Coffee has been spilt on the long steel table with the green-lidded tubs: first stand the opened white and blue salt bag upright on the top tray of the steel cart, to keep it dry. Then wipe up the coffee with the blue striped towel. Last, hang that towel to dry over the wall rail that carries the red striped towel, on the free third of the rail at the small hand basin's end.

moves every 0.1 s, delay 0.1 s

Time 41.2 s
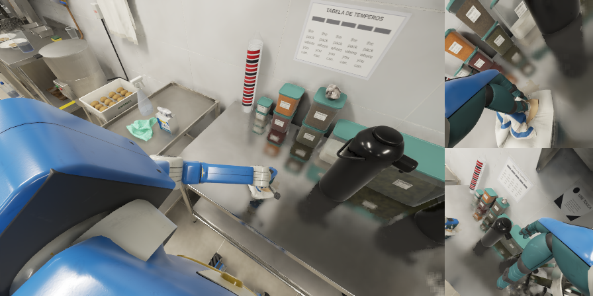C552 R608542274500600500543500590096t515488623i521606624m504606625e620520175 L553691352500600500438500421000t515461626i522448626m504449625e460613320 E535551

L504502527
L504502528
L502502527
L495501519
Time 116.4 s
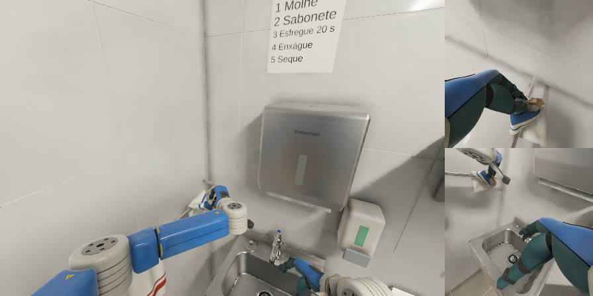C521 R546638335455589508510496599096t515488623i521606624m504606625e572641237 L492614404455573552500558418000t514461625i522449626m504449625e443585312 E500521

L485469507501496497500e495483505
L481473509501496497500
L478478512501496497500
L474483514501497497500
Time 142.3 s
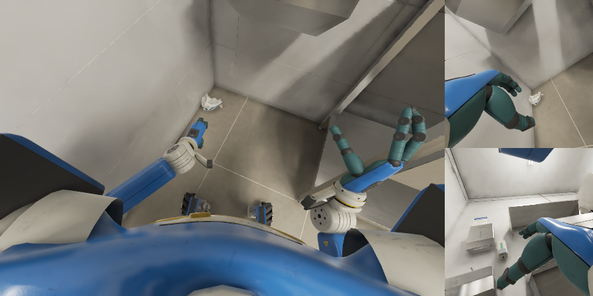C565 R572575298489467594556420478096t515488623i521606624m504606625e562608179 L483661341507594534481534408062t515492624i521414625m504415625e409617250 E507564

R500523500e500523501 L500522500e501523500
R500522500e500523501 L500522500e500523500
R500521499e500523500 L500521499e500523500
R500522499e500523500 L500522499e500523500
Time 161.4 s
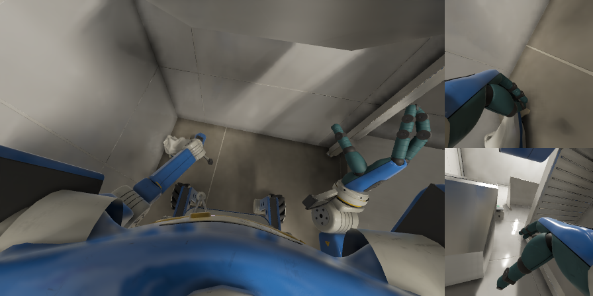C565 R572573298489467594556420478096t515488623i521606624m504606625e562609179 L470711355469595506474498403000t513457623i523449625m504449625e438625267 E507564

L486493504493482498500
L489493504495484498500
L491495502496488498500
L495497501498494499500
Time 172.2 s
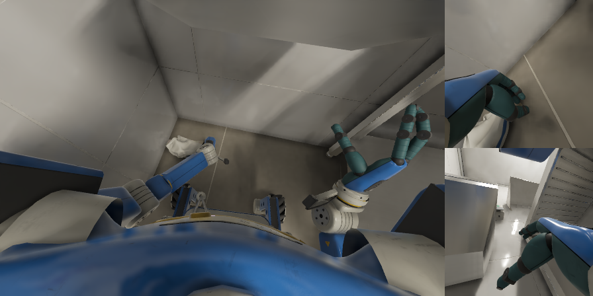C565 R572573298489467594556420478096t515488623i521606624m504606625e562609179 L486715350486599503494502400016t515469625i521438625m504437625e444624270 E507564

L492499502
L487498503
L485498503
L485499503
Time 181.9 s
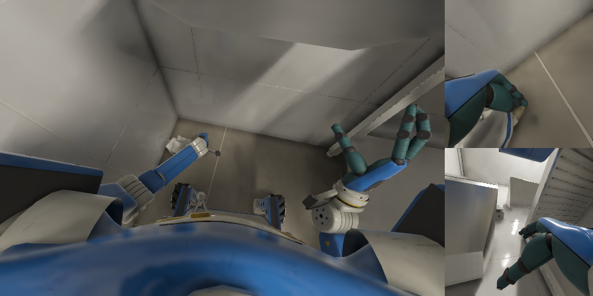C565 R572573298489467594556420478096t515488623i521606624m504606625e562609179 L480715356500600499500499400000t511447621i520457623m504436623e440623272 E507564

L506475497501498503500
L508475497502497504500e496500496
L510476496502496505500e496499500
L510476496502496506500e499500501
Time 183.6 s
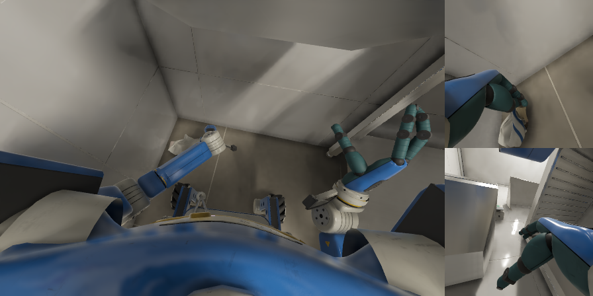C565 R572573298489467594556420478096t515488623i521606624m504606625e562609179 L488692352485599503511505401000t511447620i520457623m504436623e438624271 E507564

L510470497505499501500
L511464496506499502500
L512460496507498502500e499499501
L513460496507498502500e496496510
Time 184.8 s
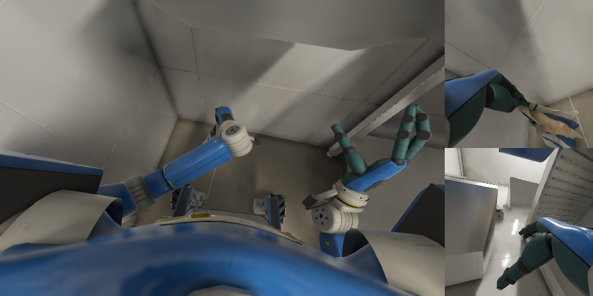C565 R572573298489467594556420478096t515488623i521606624m504606625e562609179 L502649349477593529515532407000t511447620i520457623m504436623e442623273 E507564

L510467497506498502500e511497510
L508475497504499502500
L504485499502499501500
hold
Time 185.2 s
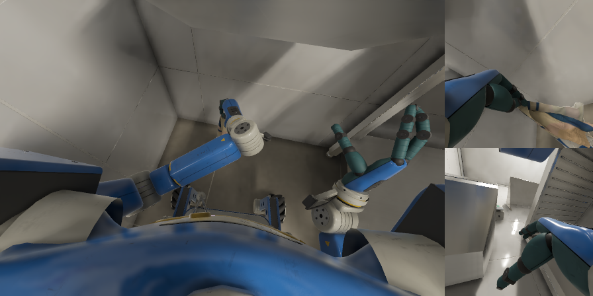C565 R572573298489467594556420478096t515488623i521606624m504606625e562609179 L506637348475590535515539409000t511447620i520457623m504436623e446622276 E507564

L500498500501500500500
hold
hold
hold
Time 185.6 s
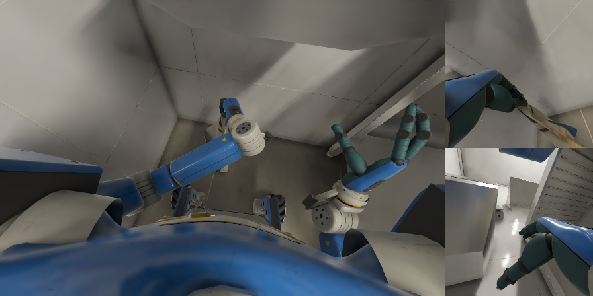C565 R572573298489467594556420478096t515488623i521606624m504606625e562609179 L506636348475590536516540410000t511447620i520457623m504436623e446622277 E507564

hold
hold
hold
hold
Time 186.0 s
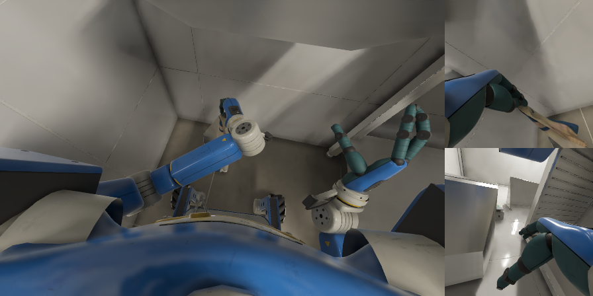C565 R572573298489467594556420478096t515488623i521606624m504606625e562609179 L506636348475590536516540410000t511447620i520457623m504436623e446622277 E507564

hold
hold
hold
hold
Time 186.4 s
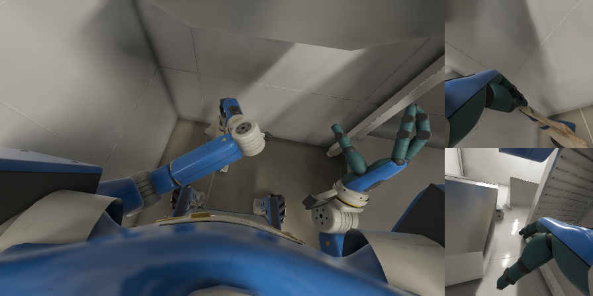C565 R572573298489467594556420478096t515488623i521606624m504606625e562609179 L506636348475590536516540410000t511447620i520457623m504436623e446622277 E507564

hold
hold
hold
B499500501
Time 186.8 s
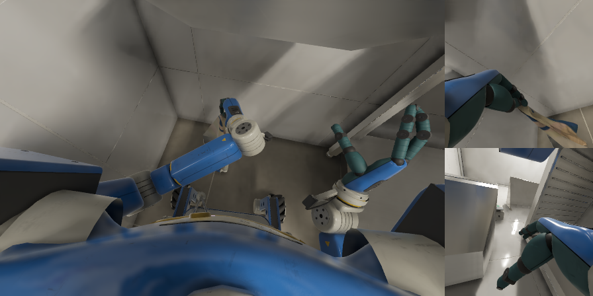C565 R572573298489467594556420478096t515488623i521606624m504606625e562609179 L506636348475590536516540410000t511447620i520457623m504436623e446622277 E507564

B493499504
B483498510
B472496517
B461495524
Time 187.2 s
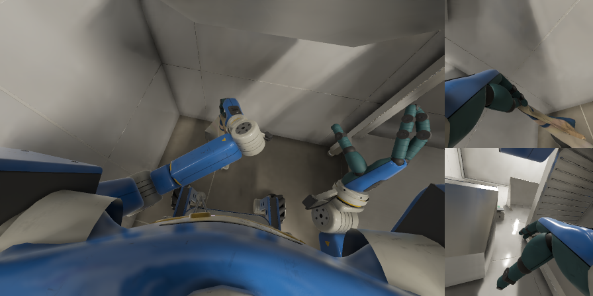C565 R572573298489467594556420478096t515488623i521606624m504606625e561609180 L506637348475590536516540410000t511446620i520457623m504436623e447622278 E507564

B452493529
B445492534
R500499499 B439490538
B435490540
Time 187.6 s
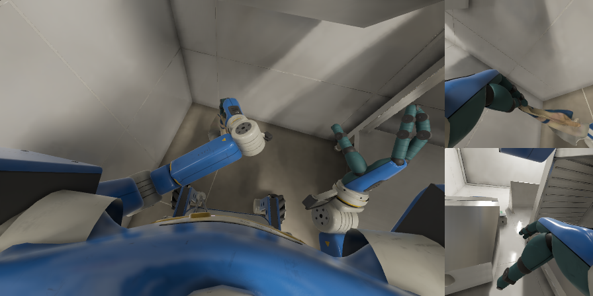C565 R572573298489467594556420478096t515488623i521606624m504606625e561609181 L506636348475590536516540410000t511446620i520457623m504436623e447622280 E507564

B433489541
B434489540
B438490538
B441491536
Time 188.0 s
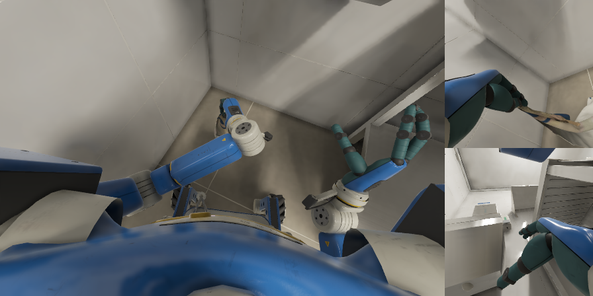C565 R572573298489467594556420478096t515488623i521606624m504606625e561609182 L506636348475590536516540410000t511446620i520457623m504436623e447622281 E507564

B448492532
B456494527
B466495521
B477497515
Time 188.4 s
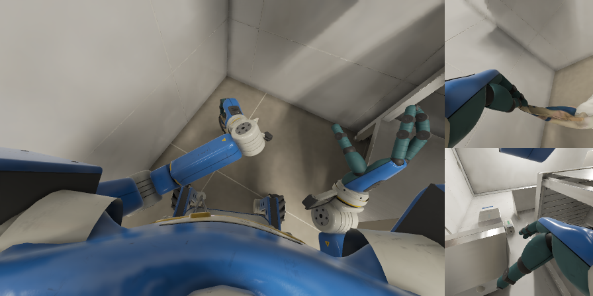C565 R572573298489466594556420478096t515488623i521606624m504606625e561609181 L506636348475590536516540410000t511446620i520457623m504436624e447622279 E507564

B488499508
hold
hold
hold
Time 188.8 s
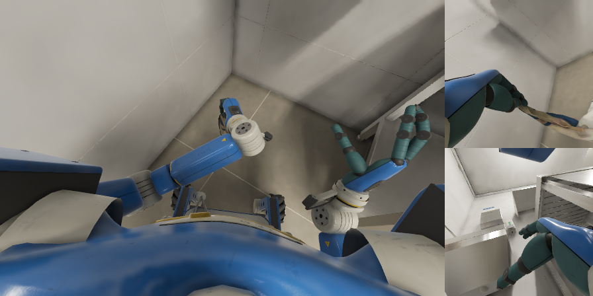C565 R572573298489467594556420478096t515488623i521606624m504606625e562609179 L506636348475590536516540410000t511446620i520457623m504436624e446622276 E507564

hold
hold
hold
hold
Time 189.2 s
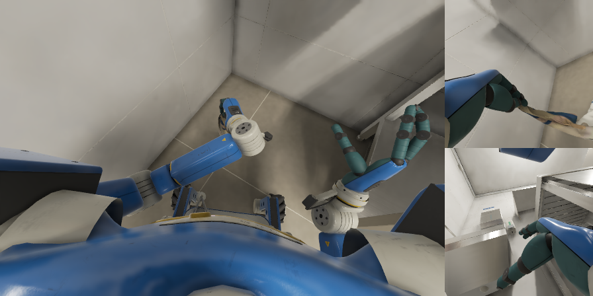C565 R572573298489467594556420478096t515488623i521606624m504606625e562609179 L506636348475590536516540410000t511446620i520457623m504436624e446622277 E507564

R500496499 L500496500
R500493499e500494500 L500493500e500494500
R499489500e500489500 L500489500e500489500
R499486500e500485500 L500486499e499485499
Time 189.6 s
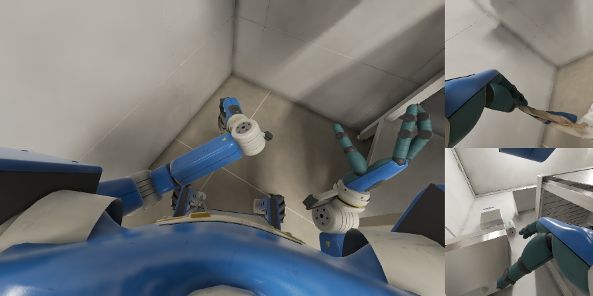C565 R572573298489467594556420478096t515488623i521606624m504606625e562610179 L506636348475590536516540410000t511446620i520457623m504436624e446623277 E507564

R499483500e500484500 L499483499e499484499
R500479499e500481500 L499479500e500481500
R500476499e500478500 L499476500e500479500
R500473499e499477500 L500473500e501477501
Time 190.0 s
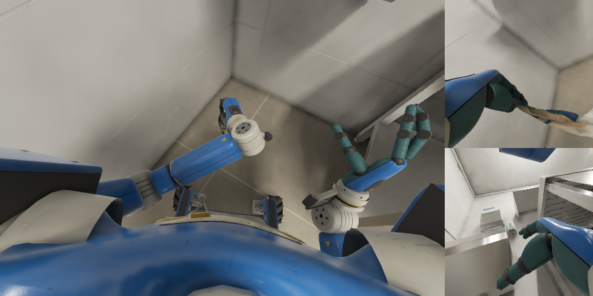C565 R572573298489467594556420478096t515488623i521606624m504606625e562610179 L506636348475590536516540410000t511446620i520457623m504436624e446623276 E507564

R499471499e499477500 L500471499e501477501
R499473499e500478500 L500473500e501477501
R500476500e500478500 L500476500e500478500
R500477500e500478500 L500476500e500478500
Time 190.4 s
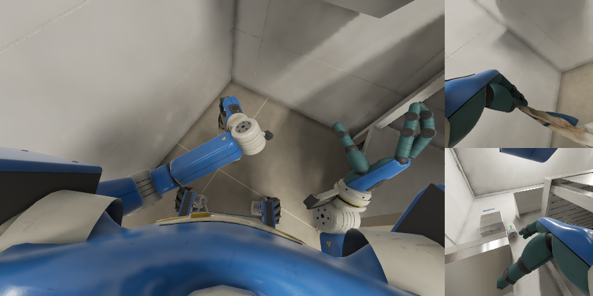C565 R572571298489466594556420478096t515488623i521606624m504606625e561610179 L506635348475590536516540410000t511446620i520457623m504436624e447623277 E507564

R500476500e500478500 L500476499e500478500
R499478499e500478500 L499477499e500478500
R499477499e500478500 L499477499e500478500
R499478499e500478500 L499478500e500478500
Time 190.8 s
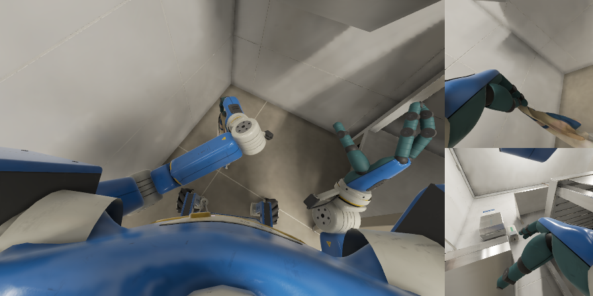C565 R572572298489467594556420478096t515488623i521606624m504606625e561610179 L506635348475590536516540410000t511446620i520457623m504436624e447623277 E507564

R500476499e500478500 L500477500e500478500
R500477500e500478500 L500477500e500478500
R499476500e500478500 L500476499e500478500
R499476500e500478500 L500476499e500478500
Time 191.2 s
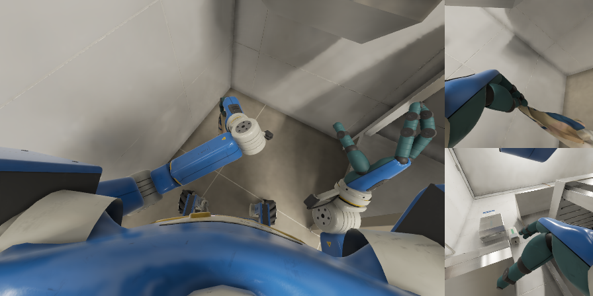C565 R572571298489467594556420478096t515488623i521606624m504606625e561610179 L506635348475590536516540410000t511446620i520457623m504436624e447623277 E507564

R499477499e500478500 L500477500e500478500
R500478499e500478500 L500477500e500478500
R500478499e500477500 L499477500e500478500
R500475499e500477500 L499475499e500478500
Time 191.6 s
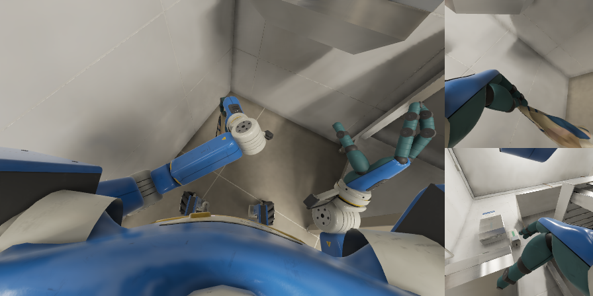C565 R572572298489467594556420478096t515488623i521606624m504606625e561610179 L506635348475590536516540410000t511446620i520457623m504436624e447623277 E507564

R499475499e500477500 L499476499e500478500
R499476499e500478500 L500477499e500478500
R499478500e500478500 L500478500e500478500
R500478500e500478500 L500477500e500478500
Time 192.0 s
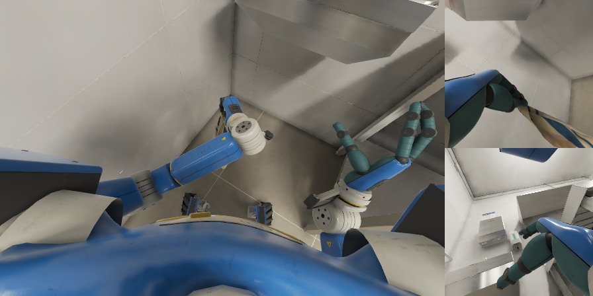C565 R572571298489467594556420478096t515488623i521606624m504606625e561610179 L506635348475590536516540410000t511446620i520457623m504436624e447623277 E507564

R499476499e500478500 L500475500e500478500
R499476499e500478500 L499476499e500478500
R499477499e500478500 L499477499e500478500
R500478499e500478500 L499479499e499478500
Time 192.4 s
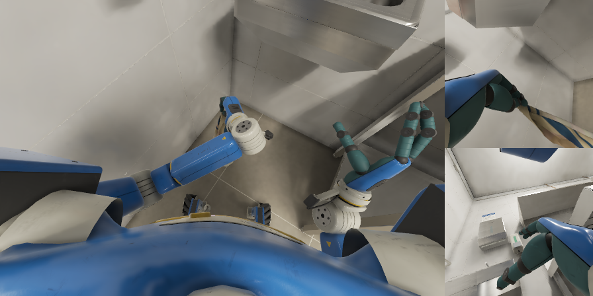C565 R572571298489467594556420478096t515488623i521606624m504606625e561610179 L506634348475590536516540410000t511446620i520457623m504436624e447623277 E507564

R500477499e500478500 L500477500e500478500
R499477499e500478500 L500477500e500478500
R499477500e500478500 L500476500e500478500
R499477500e500478500 L499477499e500477500
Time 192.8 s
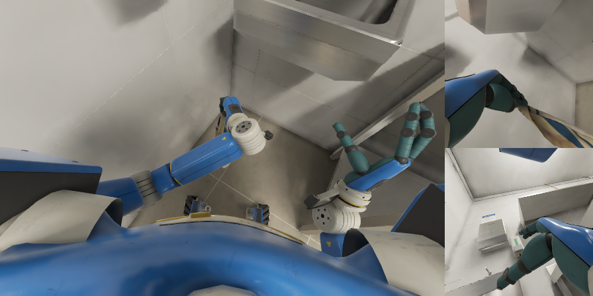C565 R572572298489467594556420478096t515488623i521606624m504606625e561610179 L506635348475590536516540410000t511446620i520457623m504436624e447623277 E507564

R500475499e500477500 L499475499e500477500
R500476499e500477500 L499476499e500478500
R499476499e500477500 L500476500e500478500
R499477499e500478500 L500477500e500478500
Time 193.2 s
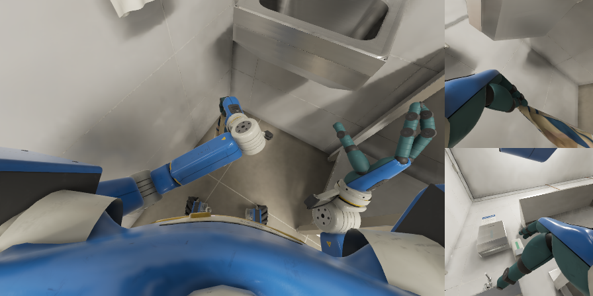C565 R572572298489467594556420478096t515488623i521606624m504606625e561610179 L506635348475590536516540410000t511446620i520457623m504436624e446623277 E507564

R499477499e500478500 L500477499e500478500
R499476499e500478500 L499476499e500478500
R499476499e500478500 L499476499e500478500
R499477499e500478500 L499476500e500478500
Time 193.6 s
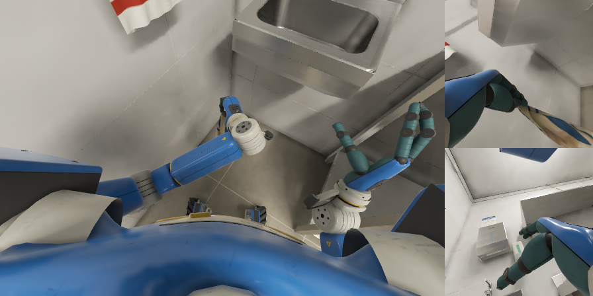C565 R572571298489467594556420478096t515488623i521606624m504606625e561610179 L506635348475590536516540410000t511446620i520457623m504436624e447623277 E507564

R500479499e500478500 L500479499e500478500
R500481499e501478500 L500481499e499478499
R499485499e501480500 L500485499e499481499
R499488499e501486500 L499488500e499486499
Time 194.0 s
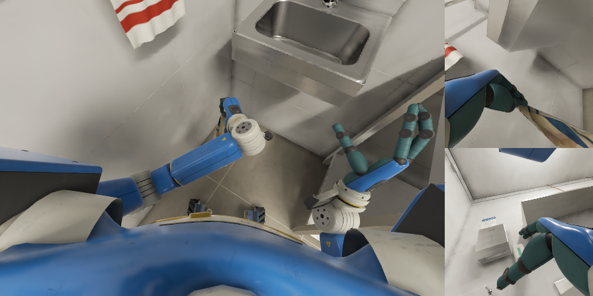C565 R572573298489467594556420478096t515488623i521606624m504606625e561610179 L506636348475590536516540410000t511446620i520457623m504436624e446623277 E507564

R499492500e500493501 L499492500e500493500
hold
hold
L500498499
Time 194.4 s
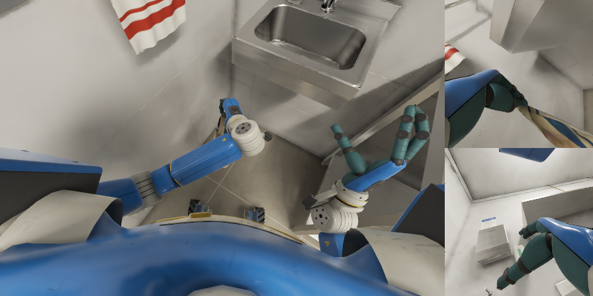C565 R572573298489467594556420478096t515488623i521606624m504606625e562609179 L506637348474590536516540410000t511446620i520457623m504436624e446622276 E507564

hold
hold
hold
hold
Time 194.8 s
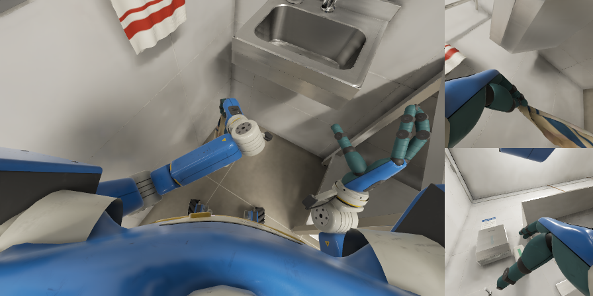C565 R572573298489467594556420478096t515488623i521606624m504606625e561609179 L506636348475590536516540410000t511446620i520457623m504436624e446622276 E507564

hold
hold
hold
hold
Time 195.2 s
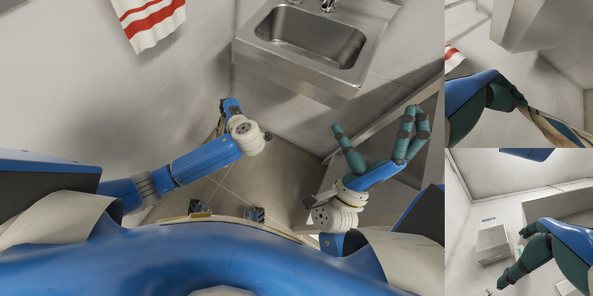C565 R572573298489467594556420478096t515488623i521606624m504606625e561609179 L506636348475590536516540410000t511446620i520457623m504436624e446622276 E507564

hold
hold
hold
hold
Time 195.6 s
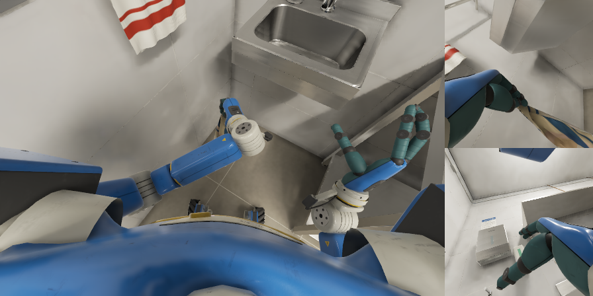C565 R572573298489467594556420478096t515488623i521606624m504606625e561609179 L506636348475590536516540410000t511446620i520457623m504436624e446622276 E507564

R499497499 L499497499
R499495499e500496500 L499495499e500496500
R500491499e500492500 L499491499e500492500
R500488499e500488500 L500487500e500488500
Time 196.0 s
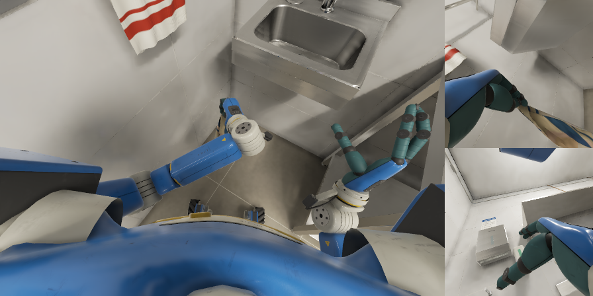C565 R572573298489467594556420478096t515488623i521606624m504606625e561610179 L506636348475590536516540410000t511446620i520457623m504436624e446623276 E507564

R499485499e500485500 L500484500e500485500
R499481499e500482500 L500481499e500482500
R499477499e500479500 L499478499e500479500
R499475499e500478500 L499475499e500478500
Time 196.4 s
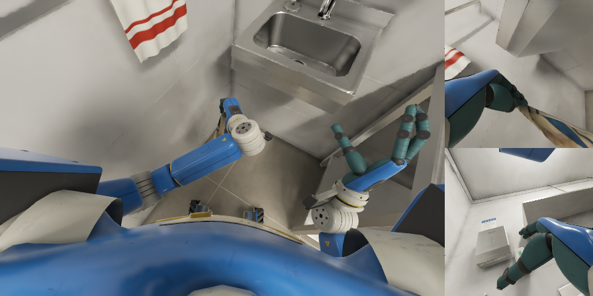C565 R572573298489467594556420478096t515488623i521606624m504606625e561610179 L506636348475590536516540410000t511446620i520457623m504436624e446623276 E507564

R499472499e500477500 L499472499e501477501
R499472499e499477500 L500471499e501477501
R500473499e499477500 L500473500e501477501
R499474499e500477500 L499475500e500477501
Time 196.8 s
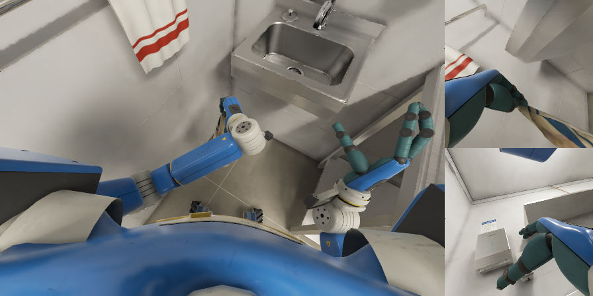C565 R572572298489467594556420478096t515488623i521606624m504606625e561610179 L506635348475590536516540410000t511446620i520457623m504436624e446623277 E507564

R499475499e500477500 L499476499e500477500
R499476499e500477500 L499476499e500477500
R499477499e500477500 L499476499e500477500
R499476499e500477500 L499475499e500477500
